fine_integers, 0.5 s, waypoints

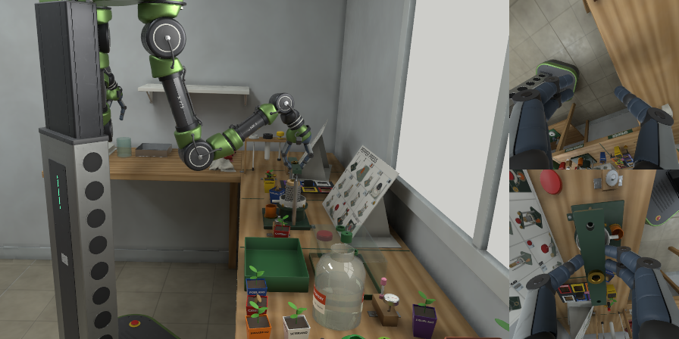R 512 -418 1032, 5 8 -100, -71 71 3, 26, tips 0 -22 144, 12 21 146, -12 21 146. L 333 541 1091, 0 0 -100, 98 20 0, 60, tips 0 39 145, 12 -38 147, -12 -38 147. Base. Camera -742 -1398 1451, 70 66 -27, 69 -72 3
51186,-41827,103242,-11713,28330,931,2593,0,-2189,14410,1151,2106,14631,-1152,2122,14647,33256,54115,109138,-19799,-24357,-5,5983,0,3893,14497,1151,-3805,14668,-1151,-3796,14660,0,0,0

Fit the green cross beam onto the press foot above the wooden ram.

51183,-41779,100264,-11691,28283,1023,1128,0,-143,13535,1151,287,13977,-1152,259,13967,33239,54125,109144,-19802,-24361,1,6029,0,3919,14500,1151,-3839,14671,-1152,-3830,14663,-2,-5,3
